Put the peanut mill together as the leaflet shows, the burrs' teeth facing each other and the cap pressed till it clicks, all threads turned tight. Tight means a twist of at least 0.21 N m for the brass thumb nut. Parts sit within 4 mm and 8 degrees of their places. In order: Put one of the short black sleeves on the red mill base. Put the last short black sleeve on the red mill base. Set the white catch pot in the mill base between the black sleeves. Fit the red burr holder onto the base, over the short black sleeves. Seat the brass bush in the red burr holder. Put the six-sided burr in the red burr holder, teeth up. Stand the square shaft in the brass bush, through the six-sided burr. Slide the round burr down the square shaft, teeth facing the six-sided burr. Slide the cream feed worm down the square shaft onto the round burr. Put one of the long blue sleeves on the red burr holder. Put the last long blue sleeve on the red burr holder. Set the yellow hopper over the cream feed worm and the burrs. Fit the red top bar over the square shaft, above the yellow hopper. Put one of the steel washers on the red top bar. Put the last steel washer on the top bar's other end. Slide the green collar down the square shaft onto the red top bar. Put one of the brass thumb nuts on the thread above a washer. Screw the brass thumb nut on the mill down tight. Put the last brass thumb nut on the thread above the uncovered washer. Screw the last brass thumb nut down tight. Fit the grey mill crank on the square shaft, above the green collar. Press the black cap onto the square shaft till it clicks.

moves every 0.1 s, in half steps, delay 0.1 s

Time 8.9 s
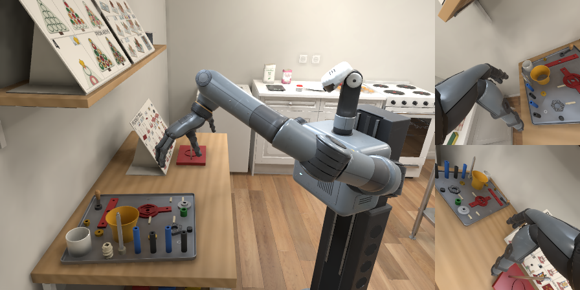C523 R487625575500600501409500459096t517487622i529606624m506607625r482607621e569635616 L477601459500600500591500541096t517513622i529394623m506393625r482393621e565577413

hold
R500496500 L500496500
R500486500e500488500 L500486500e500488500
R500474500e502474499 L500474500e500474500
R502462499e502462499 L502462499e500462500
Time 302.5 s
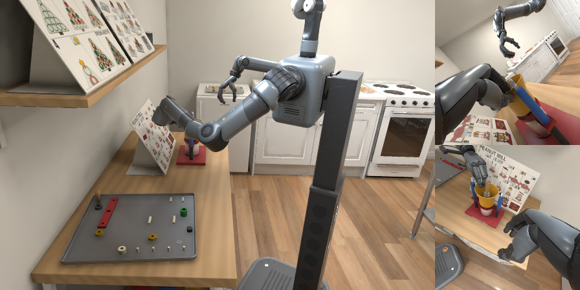C523 R521617678522594473402522497040t517518624i526575625m506575624r485575621e622578687 L468637623523582552463557427000t517460623i524447625m506446624r486458556e501607515

L502508499
L502510499
L500508500
L500504500
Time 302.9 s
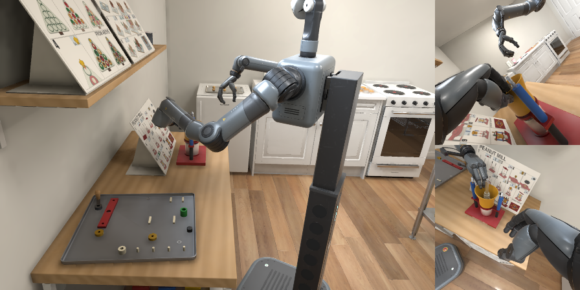C523 R521617678522594473402522497040t517518624i526575625m506575624r485575621e622578687 L468639623523582552463557427000t517460623i524447625m506446624r486458556e502607515

L500504500
L500504500
L502504499
hold
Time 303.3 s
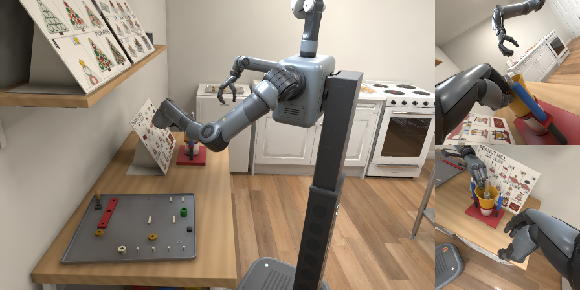C523 R520617678522594473402522497040t517518624i526575625m506575624r485575621e622578687 L468640623523582552463557427000t517460623i524447625m506446624r486458556e502607515

Li499518491m500515491
L500500500
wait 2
Lt503479491i499514494m500511494
Lt501493497i500505498m500504498
Lt500501500i500499500m500499500
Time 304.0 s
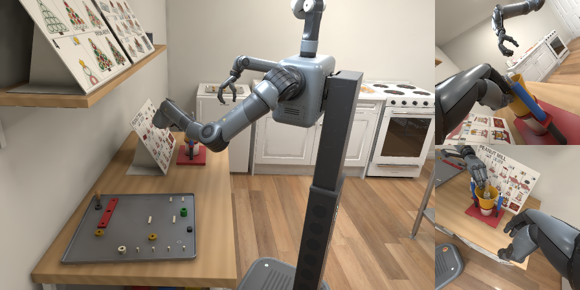C523 R521617678522594473402522497040t517518624i526575625m506575624r485575621e622578687 L468640623523582552463557427000t517461623i524446625m506446624r486458556e502607515

Lt500501500i500499500
Lt500501500i500498500m500498500
Lt500502500i500498500m500498500
Lt500506500i501494500m500494500r500501502
Lt500511500i501490499m500491500r500501505
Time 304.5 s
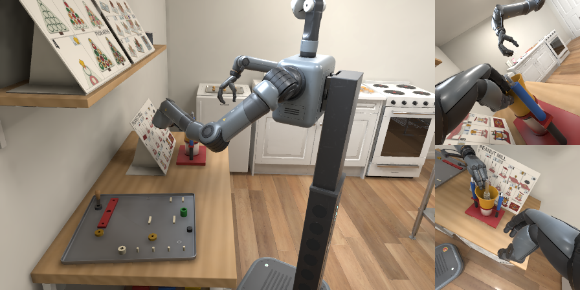C523 R521617678522594473402522497040t517518624i526575625m506575624r485575621e622578687 L468640623523582552463557427003t517463623i524443625m506443624r486458556e502607515

Lt500508500i501492500r500502508
Lt500504500r500501507
L500498500i500499500r500501505e495494496
L500488500r500500503
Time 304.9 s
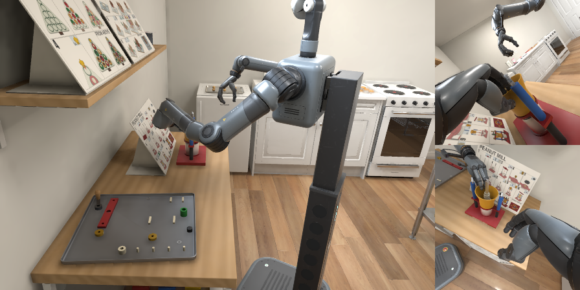C523 R521617678522594473402522497040t517518624i526575625m506575624r485575621e622578687 L468640623524582552463557427020t517472623i525434625m506435624r487460564e502608515

L500474500r500500502
L500452500
L500436500
L502438499
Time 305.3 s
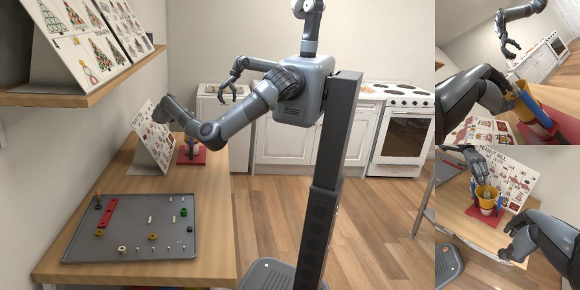C523 R520617678522594473402522497040t517518624i526575625m506575624r485575621e622578687 L468632623523582552463557427020t517471623i525435624m506435624r487460566e501606514

L502452499
L500474500
hold
hold
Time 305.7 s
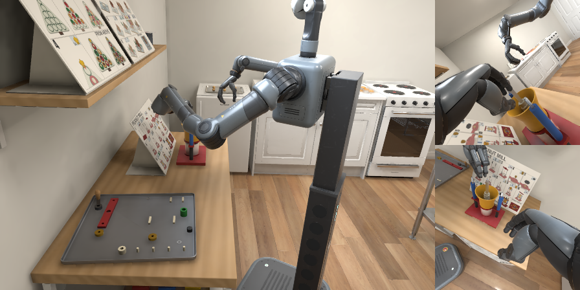C523 R521617678522594473402522497040t517518624i526575625m506575624r485575621e622578687 L468624623523582552463557427020t517471623i525435624m506435624r487460566e499603512

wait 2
Lt500501501i500498501m500501500
Lt500510502i501488503m500507496
Lt500524502i503474502m500520477
Lt500532500i503467499m500521460
Lt500533497i503472497m500513461
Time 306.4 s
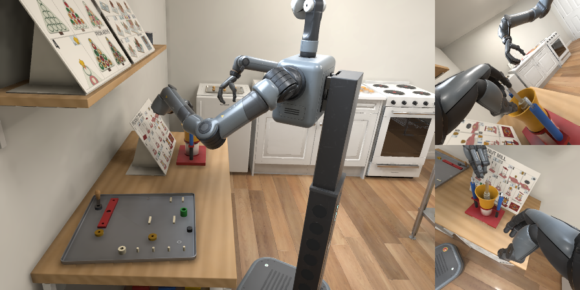C523 R521617678522594473402522497040t517518624i526575625m506575624r485575621e622578687 L468624623523582552463557427036t517486626i527417627m506449611r487460566e499603512

Li502483497m500501474
Lm500500488
Lm500500495
Lm500501497
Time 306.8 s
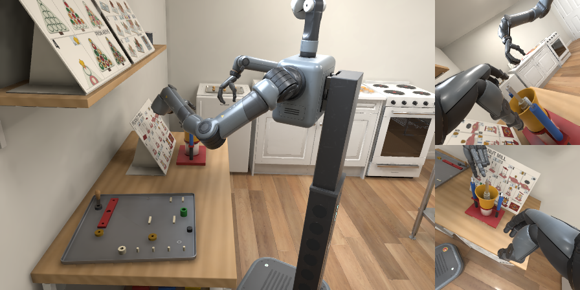C523 R521617678522594473402522497040t517518624i526575625m506575624r485575621e622578687 L468624623523582552463557427070t517512622i529396624m506456577r487460566e499603512

hold
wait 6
L489508479498490497500t500491502i500503501
L478518453496478493500t500485502i499509501
L466528425493464488500t500483498i499512501e526504420
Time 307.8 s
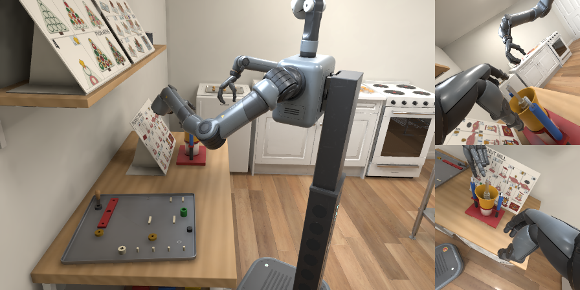C523 R521617679522594473402522497040t517518624i526575625m506575624r485575621e623578687 L467625622523582552466557425069t517512622i529396624m506457575r487460566e499603510

L457536404492456486500t500487494i499511499e534500406
L453540397489452486500t500489488i499509494
L453540400489452486500t500489486i499511488
L452540403489450486500t500489490i499512485
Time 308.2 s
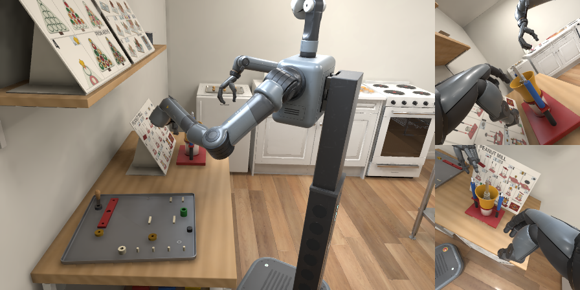C523 R520617678522594473402522497040t517518624i526575625m506575624r485575621e622578687 L457632602514584552497553415042t517492618i527411624m506457575r487460566e507604492

L453540404489452486500t500496495i499510489
L452538403489452486500t500497498i500503494e532472438
L450540399489450486500i500503498e529468444
L450540399490450487500t501495499e526470454
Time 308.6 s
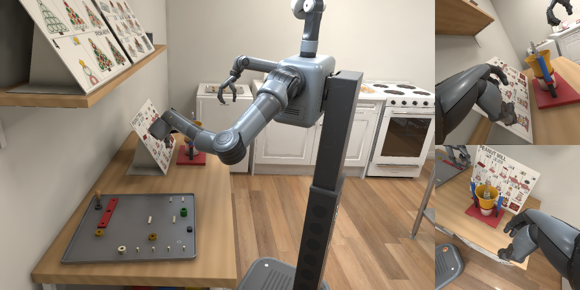C523 R521617678522594473402522497040t517518624i526575625m506575624r485575621e622578687 L446641580505587548535544417026t517483608i527424609m506457575r487460566e515600476

L451540401490450487500t500499500i500502500
L452540403489452486500t500497500i500503500
L451542401489452486500t500501500i500500501
L451542401489450486500t500501500
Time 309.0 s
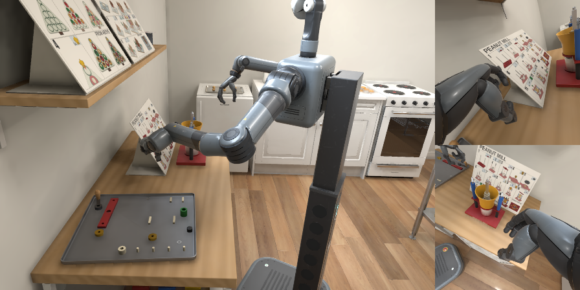C523 R521617678522594473402522497040t517518624i526575625m506575624r485575621e622578687 L435650558498591542568532434022t517480607i526426608m506457575r487460566e520594468

L448542400489450486500
L448542400489450486500
L449542402486450485500
L449542402486448485500
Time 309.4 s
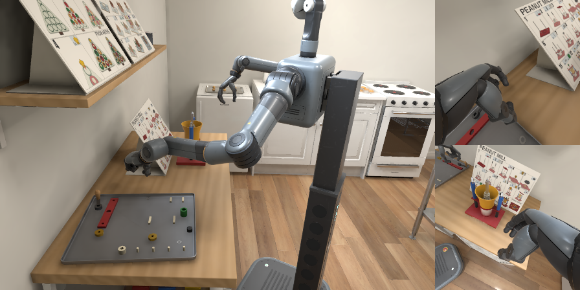C523 R521617678522594473402522497040t517518624i526575625m506575624r485575621e622578687 L424659536495594533590519462023t517481607i526426609m506457575r487460566e525599468

L449542402489450486500
L449542402489450486500
L449542402487450487500
L453540409487454487500
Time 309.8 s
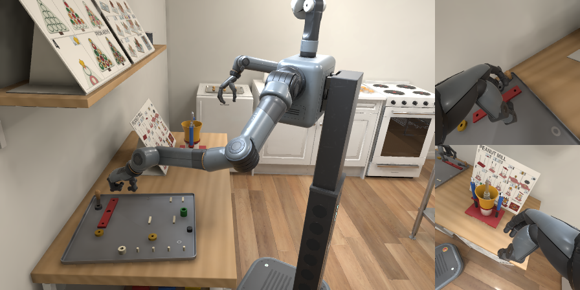C523 R521617678522594473402522497040t517518624i526575625m506575624r485575621e622578687 L413668514495597523600506497023t517481607i526426609m506457575r487460566e523605474

L459536422490460487500
L471534445492470491500
L485530472494482494500
L494520490
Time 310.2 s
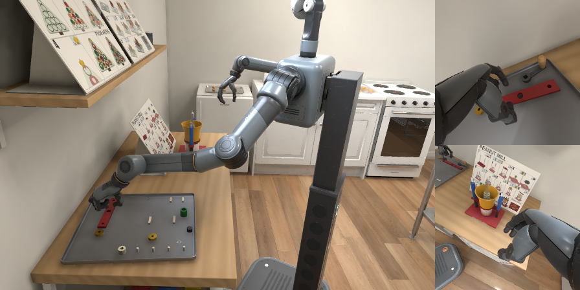C523 R520617678522594473402522497040t517518624i526575625m506575624r485575621e623578687 L404676496498599515597498526023t517481607i526426609m506457575r487460566e515607484

hold
hold
hold
L501502502
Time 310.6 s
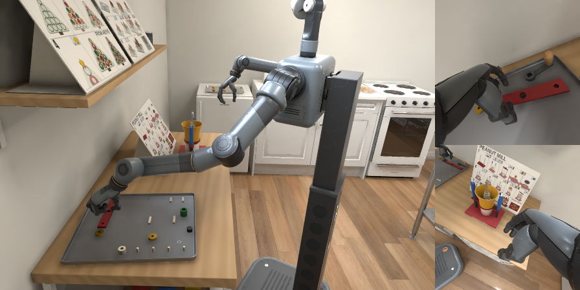C523 R521617678522594473402522497040t517518624i526575625m506575624r485575621e622578687 L403678495499599514596497529023t517481607i526426609m506457575r487460566e514607486

L501504506
L501506509
L499506510
L499506510
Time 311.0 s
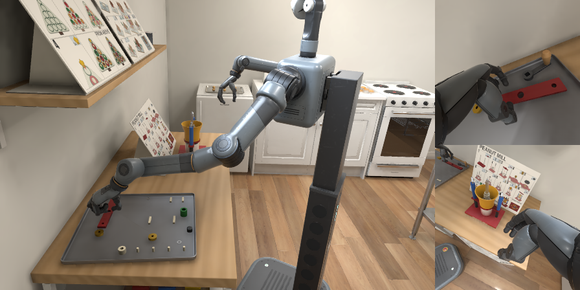C523 R521617678522594473402522497040t517518624i526575625m506575624r485575621e622578687 L403679496499599514596497529023t517481607i526426609m506457575r487460566e514608487

L499506510
L499506510
L500504512
L502506511
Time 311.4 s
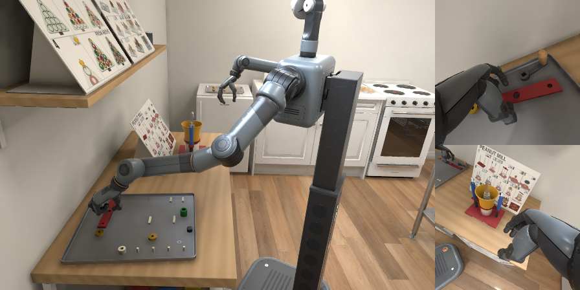C523 R520617678522594473402522497040t517518624i526575625m506575624r485575621e622578687 L403681498499599514596497529023t517481607i526426609m506457575r487460566e513608488

L501506509
L501506509
L501508509
L500510504
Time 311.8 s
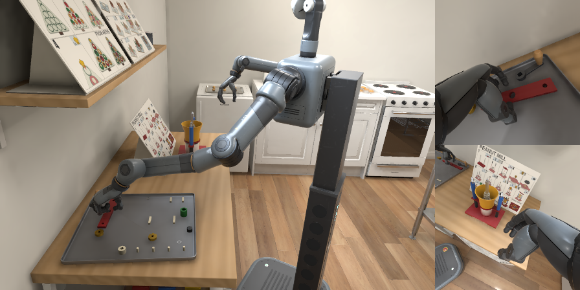C523 R521617678522594473402522497040t517518624i526575625m506575624r485575621e622578687 L403682501499599514596497529023t517481607i526426609m506457575r487460566e513609490

L499510503
L499510503
L501510502
L500508500
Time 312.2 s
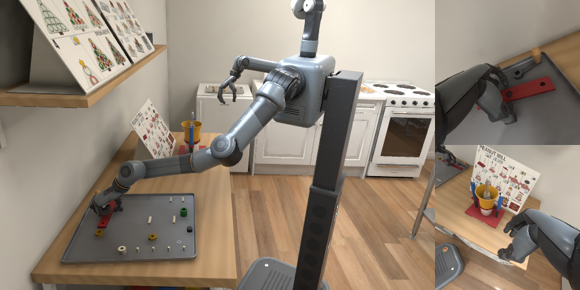C523 R521617678522594473402522497040t517518624i526575625m506575624r485575621e622578687 L403684501499599514596497529023t517481607i526426609m506457575r487460566e513609491

L500506500
L500504500
L502504499
hold
L500500500
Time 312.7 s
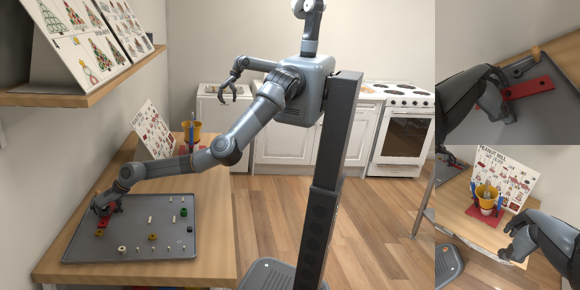C523 R521617678522594473402522497040t517518624i526575625m506575624r485575621e622578687 L403685502499599514596497529023t517481607i526426609m506457575r487460566e512610492

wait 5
Li500501499
L501500497t500495500i500505500
hold
L500500500i500505500
Li500505500
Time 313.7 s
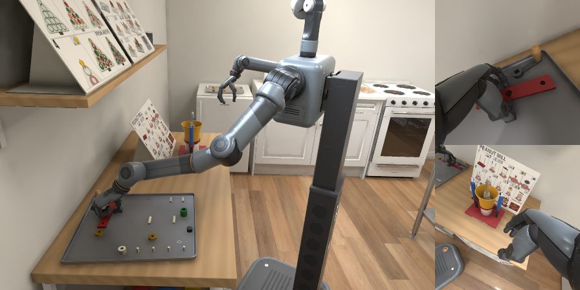C523 R521617678522594473402522497040t517518624i526575625m506575624r485575621e622578687 L403685501499599514596497529017t517477607i526431609m506457575r487460566e512610492

Lt500499500i500505500
Lt500498500i500502500
Lt500499500i500502499
L502502499t501493498i500507497m500500498r500500498
Lt501488496i499513494m500500497r500500497
L500502500t502487495i499513493m500500497
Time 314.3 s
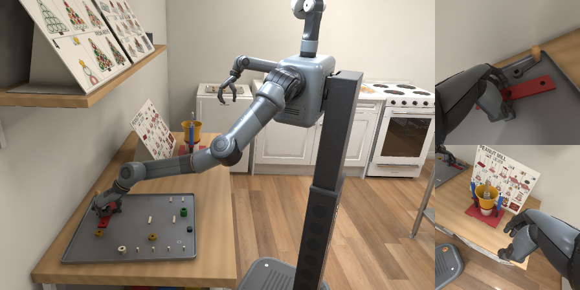C523 R521617678522594473402522497040t517518624i526575625m506575624r485575621e622578687 L403685501499599514596497529014t517475607i526434609m506457574r487460565e512610492

L500502500t502485495i499515493m500500497r500500497
Lm500500497r500500497
L500504500m500500497
Lm500500497r500500497
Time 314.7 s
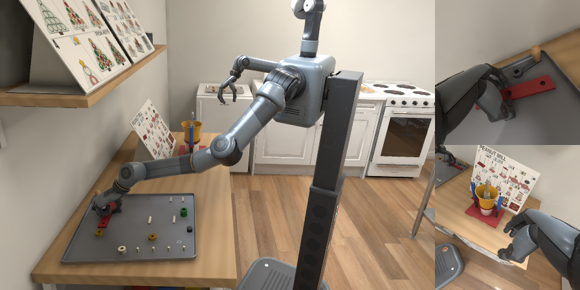C523 R521617678522594473402522497040t517518624i526575625m506575624r485575621e622578687 L403685501499599514596497529013t517475607i526434609m506456570r487460562e512610492

hold
Lm500500497r500499497
hold
hold
L500496500m500499498r500499498
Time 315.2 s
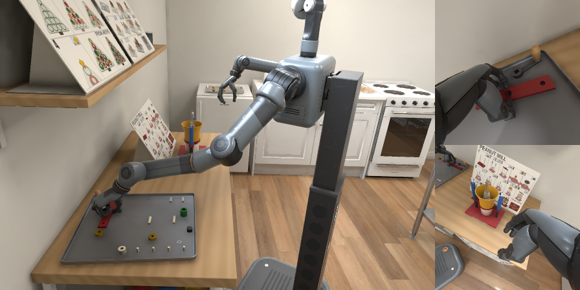C523 R521617678522594473402522497040t517518624i526575625m506575624r485575621e622578687 L403685501499599514596497529013t517475608i526434609m506456566r487459558e512610492

L500490500
L499480498
L499472498
L500470500
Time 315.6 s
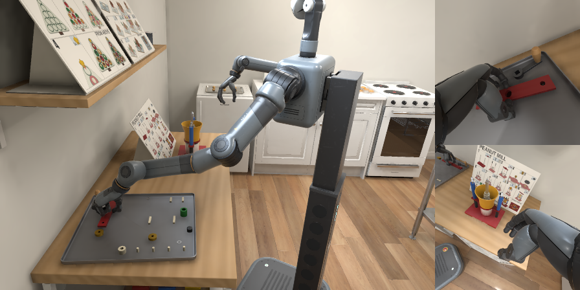C523 R520617678522594473402522497040t517518624i526575625m506575624r485575621e622578687 L403684501499599514596497529013t517475608i526434609m506455564r486458556e513610491

L500474500
L500486500
hold
hold
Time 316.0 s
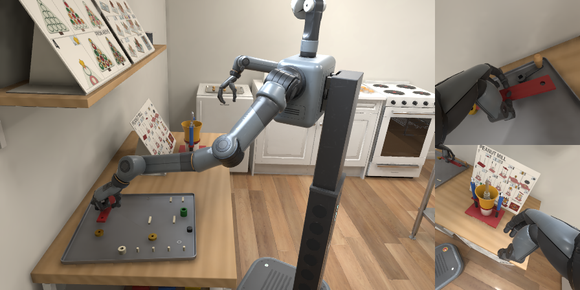C523 R521617678522594473402522497040t517518624i526575625m506575624r485575621e622578687 L403679501499599514596497529013t517475608i526434609m506455564r486458556e514609489

hold
L500474500
L501448502
L505418509
